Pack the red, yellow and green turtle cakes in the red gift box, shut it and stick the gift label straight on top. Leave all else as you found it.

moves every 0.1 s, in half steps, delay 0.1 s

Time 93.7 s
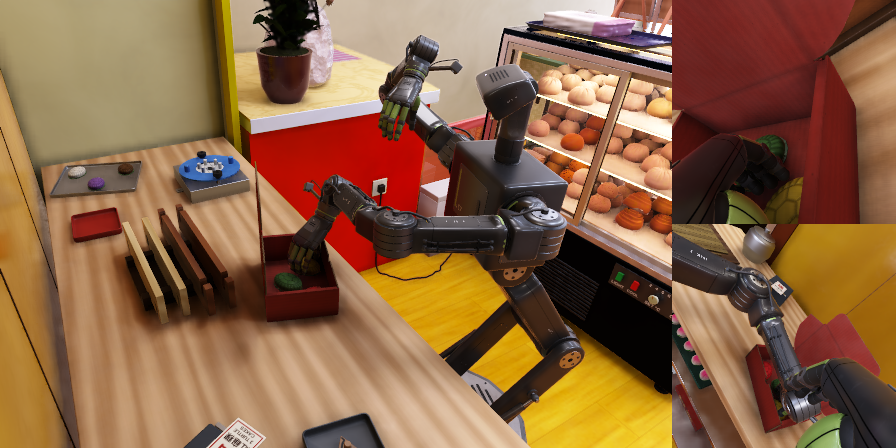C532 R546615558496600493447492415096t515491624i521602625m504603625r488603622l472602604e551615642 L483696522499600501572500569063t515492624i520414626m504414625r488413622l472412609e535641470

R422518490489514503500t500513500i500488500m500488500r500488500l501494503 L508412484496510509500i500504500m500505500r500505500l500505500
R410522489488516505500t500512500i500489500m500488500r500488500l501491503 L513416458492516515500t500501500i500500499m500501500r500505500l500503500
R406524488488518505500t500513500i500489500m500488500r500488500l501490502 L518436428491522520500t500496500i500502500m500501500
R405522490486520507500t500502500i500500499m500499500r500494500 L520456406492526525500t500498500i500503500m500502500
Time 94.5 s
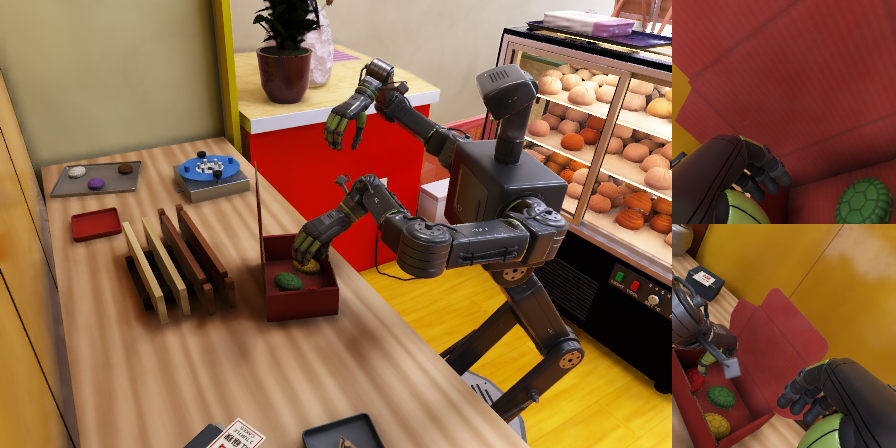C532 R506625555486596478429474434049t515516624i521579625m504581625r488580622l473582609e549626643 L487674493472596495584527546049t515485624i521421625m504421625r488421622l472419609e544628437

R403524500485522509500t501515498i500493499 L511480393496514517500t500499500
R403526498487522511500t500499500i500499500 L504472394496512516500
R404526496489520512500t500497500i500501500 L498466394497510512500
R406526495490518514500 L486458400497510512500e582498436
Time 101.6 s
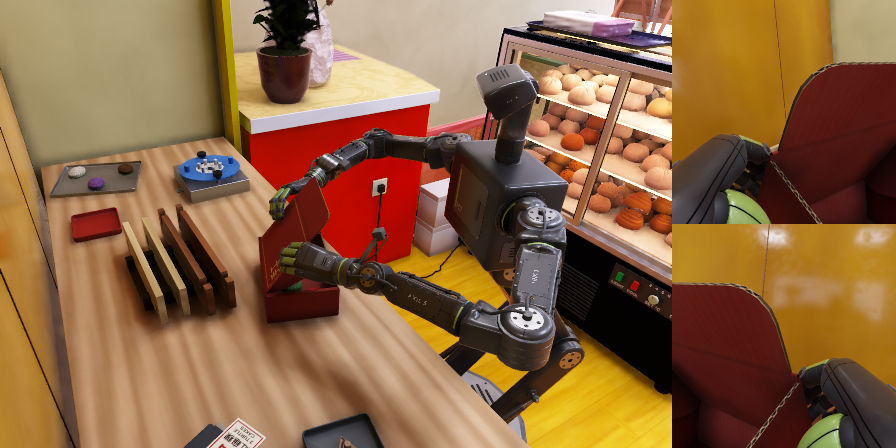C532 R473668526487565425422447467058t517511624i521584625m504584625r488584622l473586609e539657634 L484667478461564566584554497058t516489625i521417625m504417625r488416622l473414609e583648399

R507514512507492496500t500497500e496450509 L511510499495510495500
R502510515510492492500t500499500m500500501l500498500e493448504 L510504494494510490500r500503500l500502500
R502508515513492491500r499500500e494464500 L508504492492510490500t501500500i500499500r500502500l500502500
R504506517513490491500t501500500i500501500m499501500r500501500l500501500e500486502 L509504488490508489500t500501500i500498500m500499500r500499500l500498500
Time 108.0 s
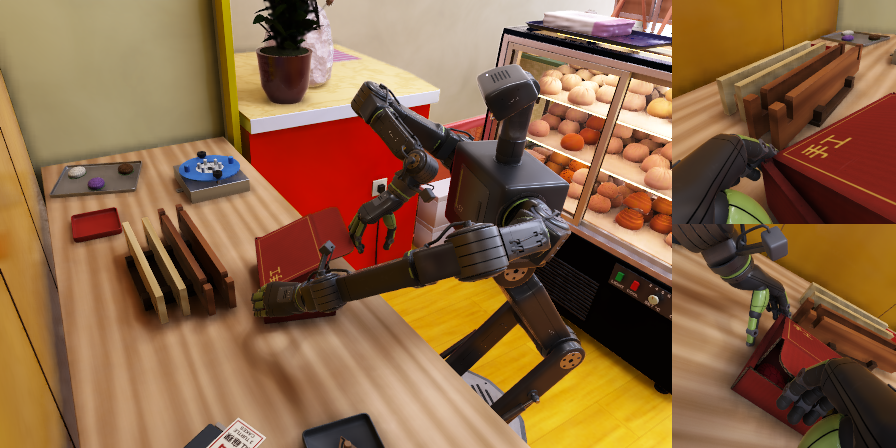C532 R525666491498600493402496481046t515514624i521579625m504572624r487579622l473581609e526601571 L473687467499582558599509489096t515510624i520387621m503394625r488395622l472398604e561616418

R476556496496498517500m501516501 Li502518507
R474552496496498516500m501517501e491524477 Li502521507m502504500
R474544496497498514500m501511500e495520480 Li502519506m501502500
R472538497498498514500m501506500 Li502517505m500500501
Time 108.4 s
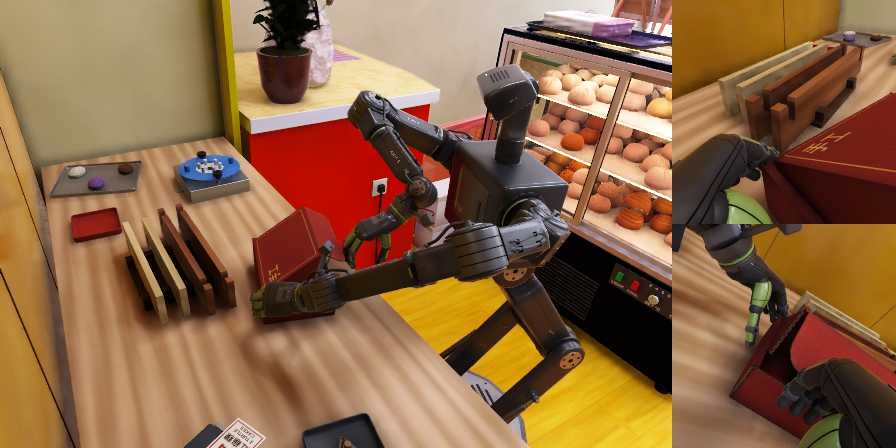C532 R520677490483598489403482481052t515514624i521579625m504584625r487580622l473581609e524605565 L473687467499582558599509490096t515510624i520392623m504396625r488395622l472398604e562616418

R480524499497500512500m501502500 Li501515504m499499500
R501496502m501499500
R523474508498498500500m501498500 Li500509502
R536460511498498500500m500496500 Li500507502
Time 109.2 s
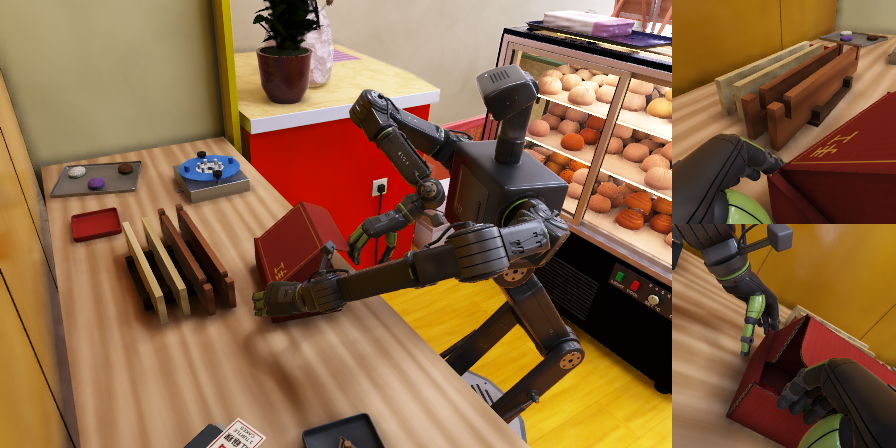C532 R525673491476596486405473481052t515514624i521579625m505582626r487580622l473581609e526603564 L474687467500582558599509488095t515510624i521406628m504396625r488395622l472398604e562616418

R515430506 Li500495499
R501426502 Li500494498
R482436499498500500500 Li500493498
R455460499 Li500494498
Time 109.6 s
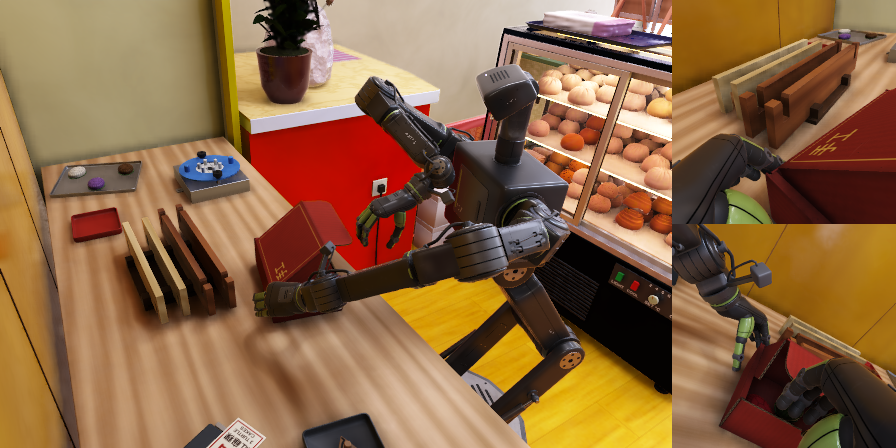C532 R528659492477596485405474481050t515514624i521579625m505580626r487580622l473581609e529595569 L474688468501582558599508488096t515510624i521403627m504396625r488395622l472398604e561616418

R434482500498500500500e489510534 Li500494498
R426494500496500499500e486518531
R432500499e485520525
R447502499498498501500e487518517
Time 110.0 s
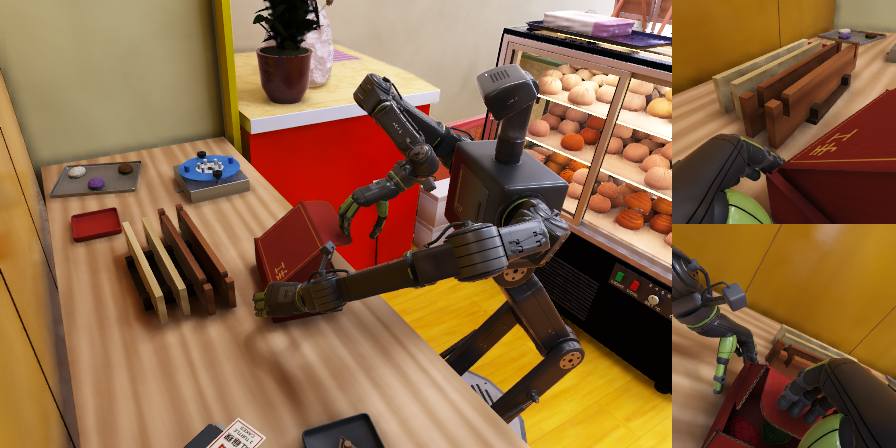C532 R515654491478596483405475481050t515514624i521579625m505580626r487580622l473581609e527597576 L474688468501582558599508488096t515510624i521400626m504396625r488395622l472398604e561616418

R467498500498498501500
R485498500
hold
hold
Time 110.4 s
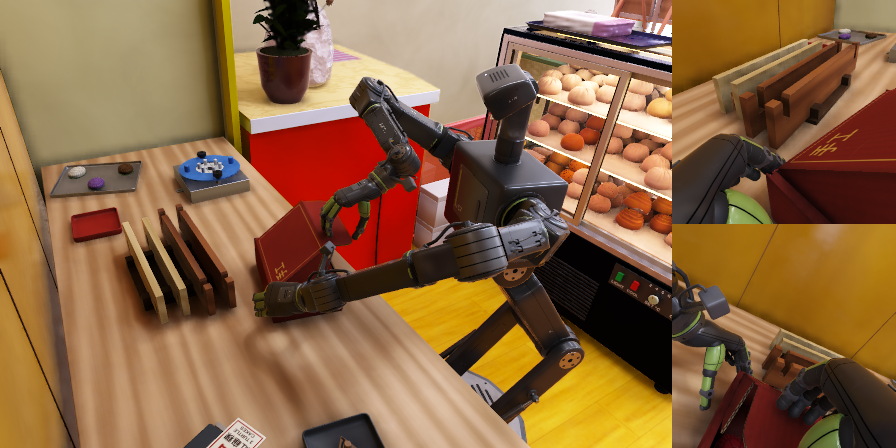C532 R506654491478596482405474481050t515514624i521579625m505580626r487580622l473581609e526599579 L474688468501582558599508488096t515510624i521400626m504396625r488395622l472398604e562616418

hold
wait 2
R502496507 L501498504
hold
L503498505
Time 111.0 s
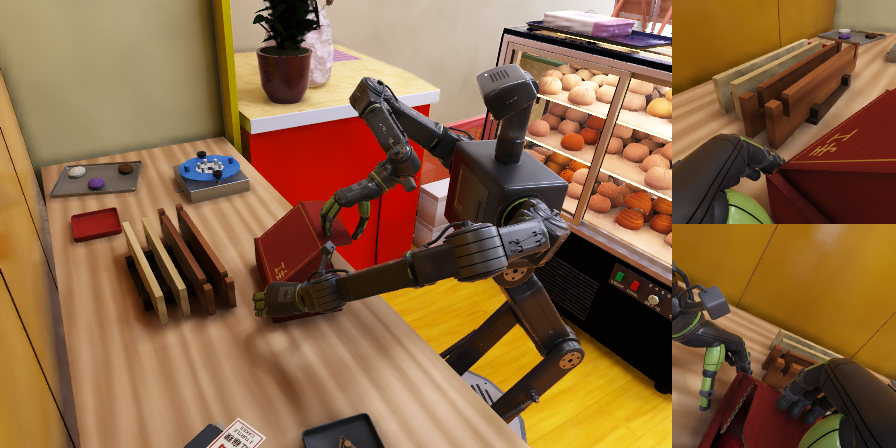C532 R506654491477596482405474481050t515514624i521579625m505579626r487580622l473581609e526599579 L474688468501582558599508488096t515510624i521400626m504396625r488395622l472398604e561616418

hold
hold
R495486503500496500500t500495500i500505500m499505499r500505500l500505500 L507496504
R489476503500492500500t500488500i500513500m499512499r500512500l500512499 L513496505
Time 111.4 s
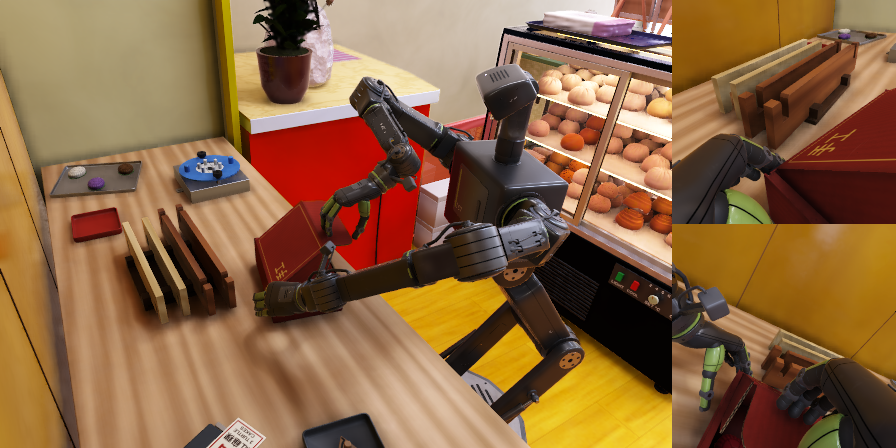C532 R506654491478596482405474480050t515514624i521579625m505580626r487580622l473581609e526599579 L474688468501582558599508488096t515510624i521400626m504396625r488395622l472398604e561616418

R483478510498490500500m500512500 L511498505
R478488515498490500500t500492500i500507500
R476500514500492500500 L503498505i501496499
R480514507500494502500 Li501495498
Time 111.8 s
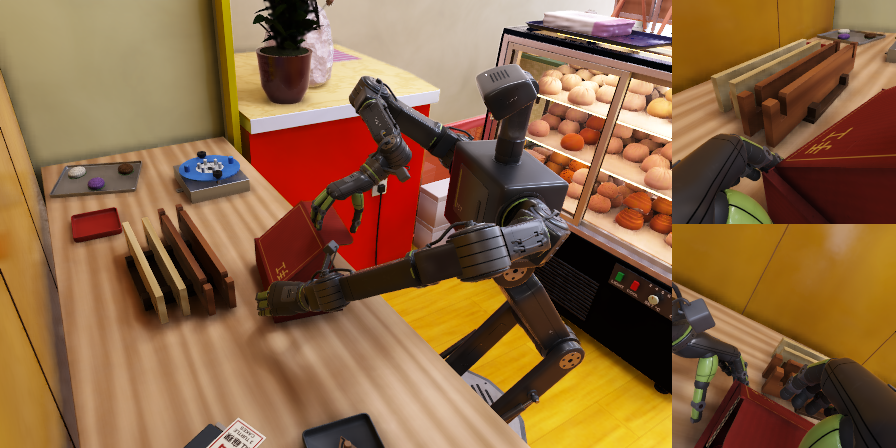C532 R502651493479596479407474474074t515502624i521592625m504592625r487592622l473592608e525600585 L476688468500582558599508488096t515510624i521399626m504396625r488395622l472398604e562615417

R485532502
R488546499e489522495 Li500498499
R488544497499500506500
R488536497497500514500
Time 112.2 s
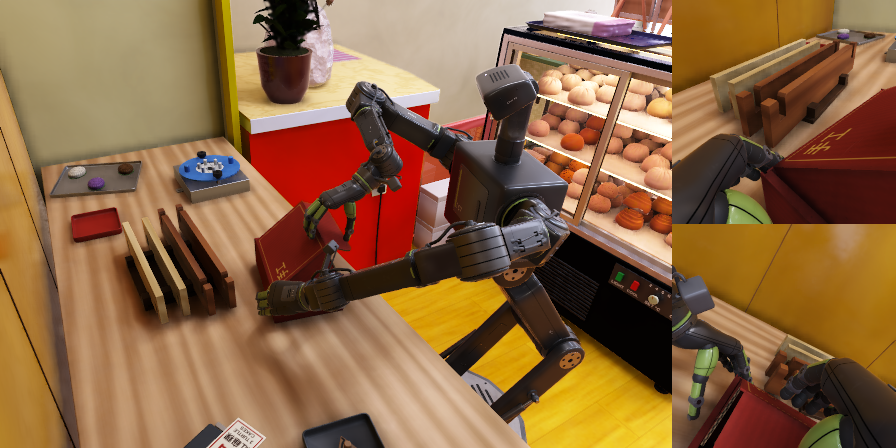C532 R498658493479595479408473472077t515500624i521592625m504592625r487592622l473592608e523604586 L476688469500582558599508488096t515510624i521398625m504396625r488395622l472398604e562615417

R488530497494500517500t500502500
R484528498494500515500
R478526497t500504501 Li500496499
R475524494
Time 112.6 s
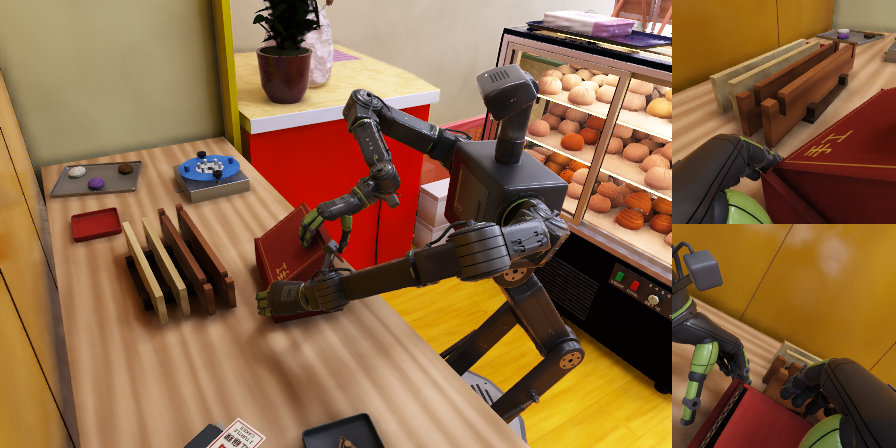C532 R494665492469592476411463473078t515499624i521592625m504592625r487592622l473592608e521609584 L476688469501582557599508488096t515510624i521398625m504396625r488395622l472398604e562615417

R471522493501500494500t499505501
R469518492503500488500t499506501e496510493
R480510497502500490500e500502494
R494502500t500506500
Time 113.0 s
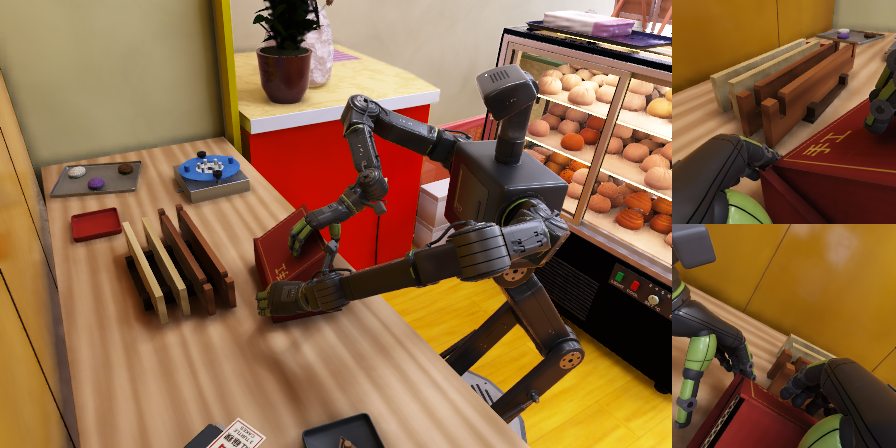C532 R488670490474594478409469472077t515500625i521592625m504592625r487592622l473592608e519613583 L476688469501582558599508488096t515510624i521395624m504396625r488395622l472398604e562615417

hold
Rt499505500
hold
R505506503498500508500 Li500501500
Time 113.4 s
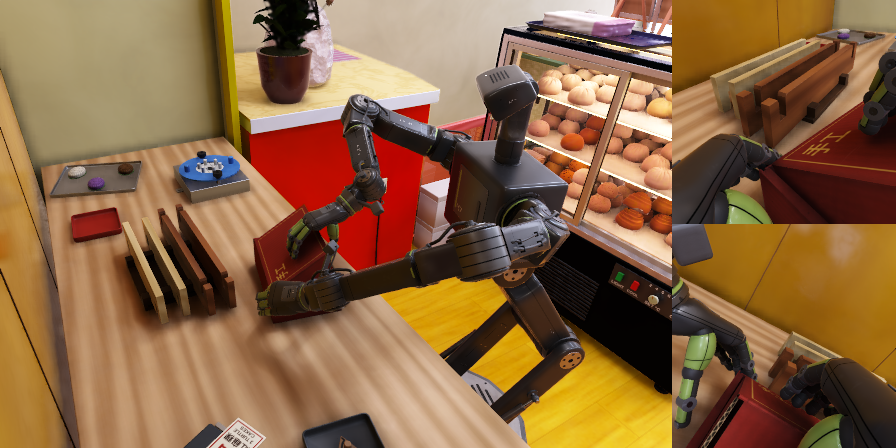C532 R488670489475594478409469472075t515502624i521592625m504592625r487592622l473592608e520612582 L476688469501582558599508488096t515510624i521394624m504396625r488395622l472398604e562615417

R513518505496500516500
R517524506494500515500
R515520506 Li500501500
R515512508500500500500
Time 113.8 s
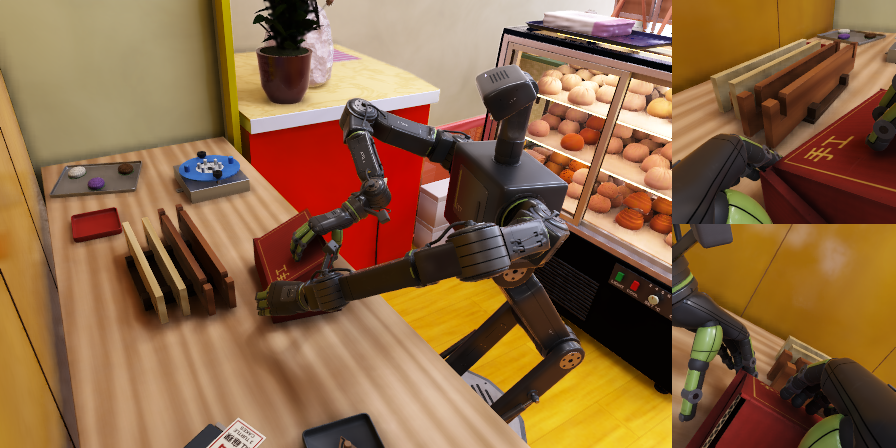C532 R490674490468591475412461473074t514503624i521592625m504592625r487592622l473592608e519615582 L475688468500582558599508488096t515510624i521396625m504396625r488395622l472398604e562615417

R516508508501500494500 Li501500500
R516506508503500486500t500503500m499498500
R516508508508500477500 Li501498499
R513510507511500466500m499495500e504488501 Li500497499
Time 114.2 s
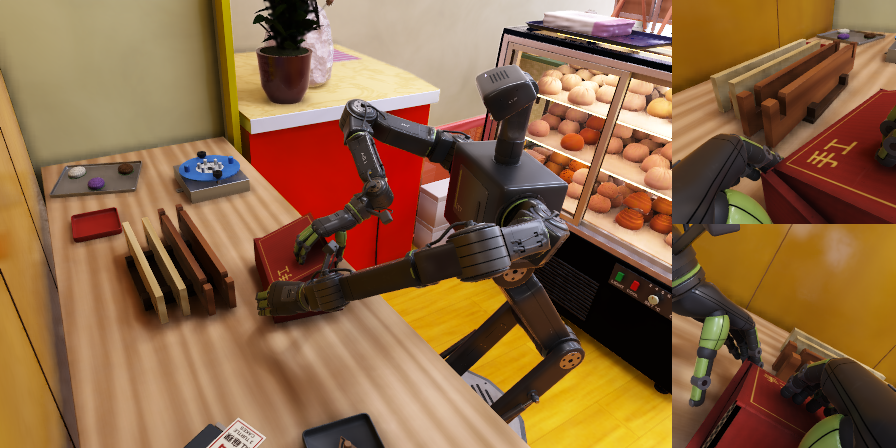C532 R493676491474594477409468472078t514502624i521593625m504596625r487594621l473592608e518616582 L476688468501582558599508488096t515510624i521398626m504396625r488395622l472398604e562615417

R507516504514500454500m499493500r500497500 Li500496498
R505518503514500454500t501502500m499492500r500498500
R504516501511500464500t501500500m499491500r500500501 Li500497499
R502516500508500475500t501499500m500491500r500501500 Li500498499
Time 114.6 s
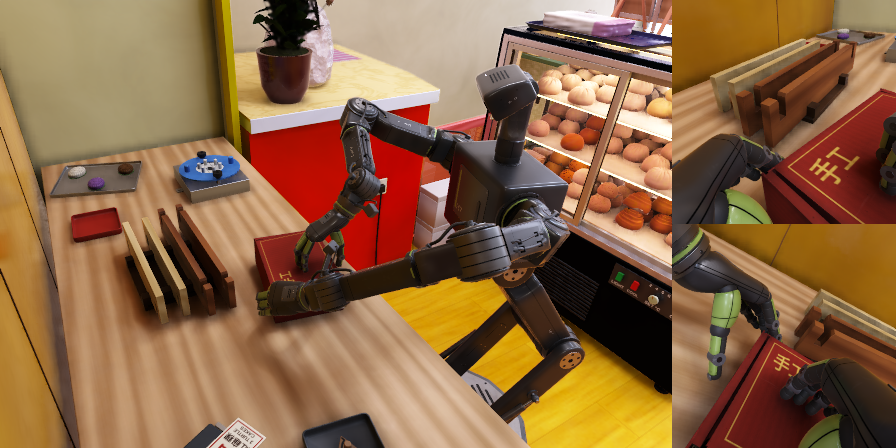C532 R495679492503599486405499470073t515505624i521592625m504594625r487592621l473592608e519615582 L476688469501582558599508488096t515510624i521398626m504396625r488395622l472398604e562615417

R500514502504500484500t500497500m500494500
R501514502503500488500m500496501
Rm500497502
R505516503t500499500 Li500496499
